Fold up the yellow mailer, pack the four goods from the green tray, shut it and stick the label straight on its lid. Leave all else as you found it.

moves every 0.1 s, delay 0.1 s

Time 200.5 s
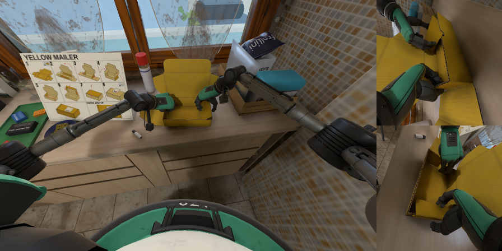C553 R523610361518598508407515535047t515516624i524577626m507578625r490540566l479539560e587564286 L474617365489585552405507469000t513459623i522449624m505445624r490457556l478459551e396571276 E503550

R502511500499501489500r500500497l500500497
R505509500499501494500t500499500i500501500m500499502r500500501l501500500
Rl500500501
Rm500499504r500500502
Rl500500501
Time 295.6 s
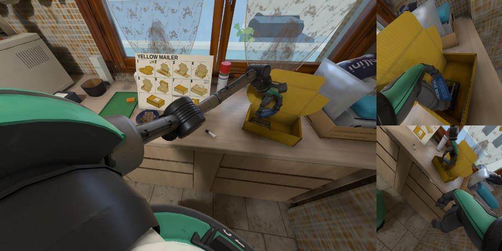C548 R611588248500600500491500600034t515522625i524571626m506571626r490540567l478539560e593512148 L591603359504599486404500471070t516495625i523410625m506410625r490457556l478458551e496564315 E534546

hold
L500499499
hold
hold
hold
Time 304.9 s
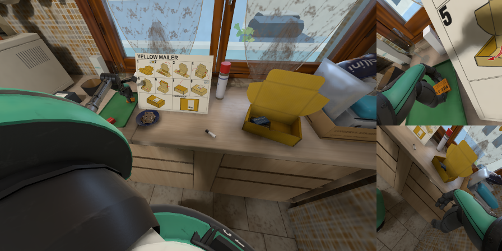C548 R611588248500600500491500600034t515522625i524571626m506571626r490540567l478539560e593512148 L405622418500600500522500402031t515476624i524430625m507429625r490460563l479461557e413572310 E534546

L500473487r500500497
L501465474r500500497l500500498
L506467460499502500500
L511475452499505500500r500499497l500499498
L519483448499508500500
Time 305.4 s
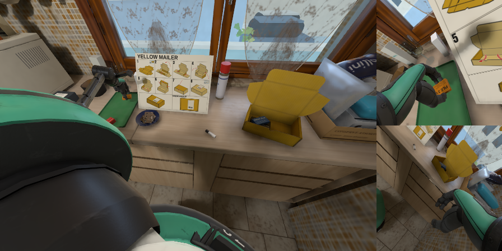C548 R611588248500600500491500600034t515522625i524571626m506571626r490540567l478539560e593512148 L406608407500600501520501402031t515476624i523430625m506430625r491460559l479461553e404574297 E534546

L526489450499510500500
L534494454499512500500r499499499l500499499
L540496459499512500500
L546497465498512499500
L551497473498512499500r500499499l500499499e500504490
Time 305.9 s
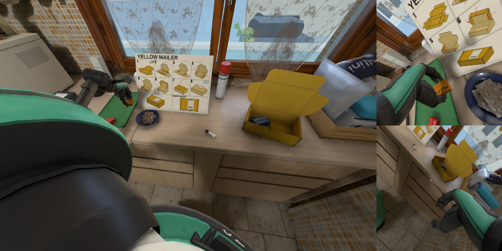C548 R611588248500600500491500600034t515522625i524571626m506571626r490540567l478539560e593512148 L422603384499600501503501400031t515476624i523430625m506430625r490459557l479459552e402583280 E534546

L555498480499512500500e500501499
L557499485499512500500e501499506
L558499489499512499500
L558498492499513499500
L558499493500512499500
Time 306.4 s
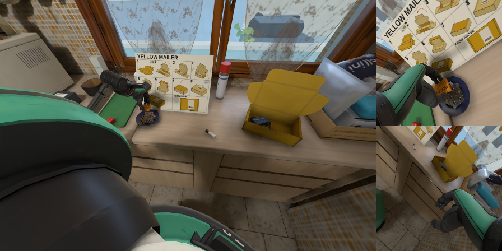C548 R611588248500600500491500600034t515522625i524571626m506571626r490540567l478539560e593512148 L449602375500600500482500402031t515476624i523430625m506430625r490458556l478458551e403582284 E534546

L558498493500512500500
L558498493500512500500
L558498493500512499500
L558499493500512499500
L558498493500512499500
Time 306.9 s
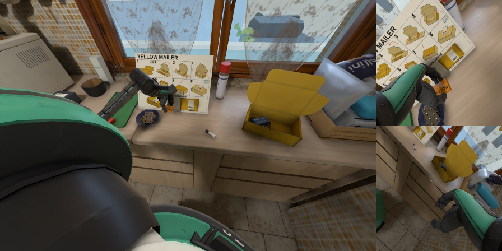C548 R611588248500600500491500600034t515522625i524571626m506571626r490540567l478539560e593512148 L479602371499600500462500408031t515476624i523430625m506430625r490458556l478458551e409580297 E534546

L558498493500512499500
L558499493500512499500
L558499492500512499500
L558499491500512499500
L558499491500512499500
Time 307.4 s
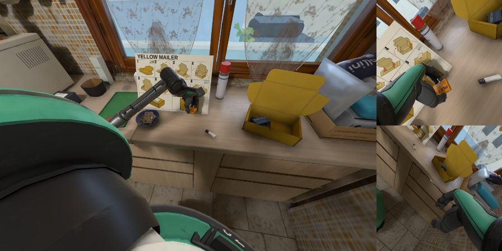C548 R611588248500600500491500600034t515522625i524571626m506571626r490540567l478539560e593512148 L508601366499600499444499417031t515476624i523430625m506430625r490458556l478458551e426583310 E534546

L558499491501512499500
L558500490501512499500
L558500489500512499500
L559500489500512499500
L559500489500512499500
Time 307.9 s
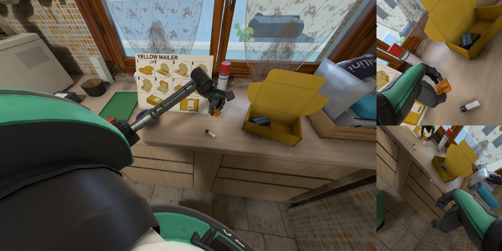C548 R611588248500600500491500600034t515522625i524571626m506571626r490540567l478539560e593512148 L536601361499600500428499431031t515476624i523430625m506430625r490458556l478458551e449584315 E534546

L558501489500512499500
L558500488500512499500
L558500488501512499500
L558500488501512499500
L558500489501512499500e544482501
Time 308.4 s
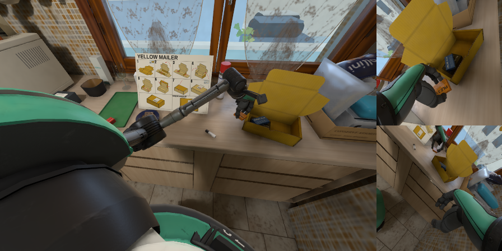C548 R611588248500600500491500600034t515522625i524571626m506571626r490540567l478539560e593512148 L565602355499600500415499447031t515476624i523430625m506430625r490458556l478458551e472580317 E534546

L559500489500512499500e543476502
L558500489500511499500e545473498
L558500488500511499500
L559500487e551466485
L556501488e549460483
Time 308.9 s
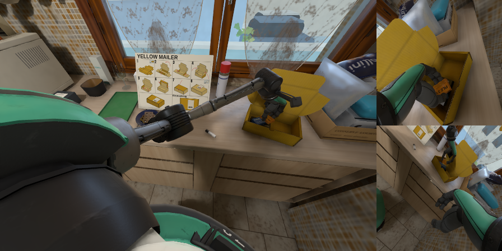C548 R611587248500600500491500600034t515522625i524571626m506571626r490540567l478539560e593511148 L594602349499600499406499465031t515476624i523430625m506430625r490458556l478458551e496566314 E534546

L536500493e532470488
L514499498
hold
hold
L499500500500501499500
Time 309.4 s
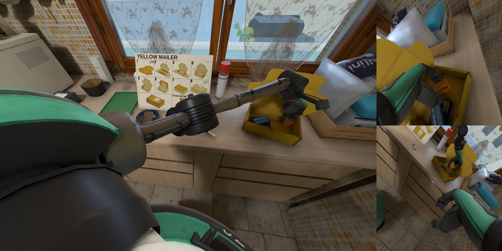C548 R611587248500600500491500600034t515522625i524571626m506571626r490540567l478539560e593511148 L606602346499600500406499466031t515476624i523430625m506430625r490458556l478458551e504558311 E534546

hold
hold
hold
L501516499e502500498
L502532499e504500496
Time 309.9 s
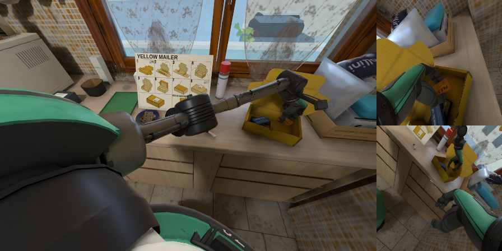C548 R611587248500600500491500600034t515522625i524571626m506571626r490540567l478539560e593511148 L606603346500600500406500467031t515476624i523430625m506430625r490458556l478458551e504558311 E534546

L503541498e507500493
L503539498t500484496m500508498r500499500e510500491
L502530499e510499490
L501519500t500488497i499506499m500506498e508498491
L500508500t501496499i500502500m500502499e505499495
